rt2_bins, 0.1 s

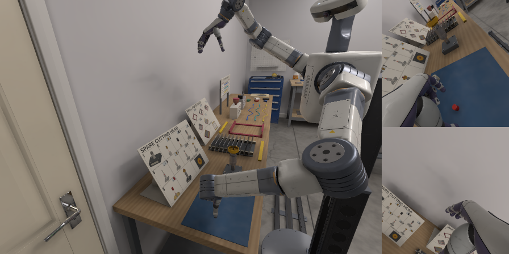R 565 4 648, 0 0 -100, 100 0 0, 96, tips 15 -12 123, 21 106 124, 4 106 125, -13 107 122, -28 104 102. L 442 389 52, 1 -6 -100, -26 96 -6, 47, tips 15 -4 124, 15 -89 125, 7 -43 74, -10 -40 66, -22 -39 60. Camera 293 946 630, 37 -85 -37, -93 -37 -5

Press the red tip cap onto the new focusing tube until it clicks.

0 128 128 128 128 128 128 0 128 128 128 128 128 128 128 128 128 128 128 128 128 128 128 128 128 128 128 128 128 129 128 128 128 128 128 128 128 128 128 128 128 128 128 128 128
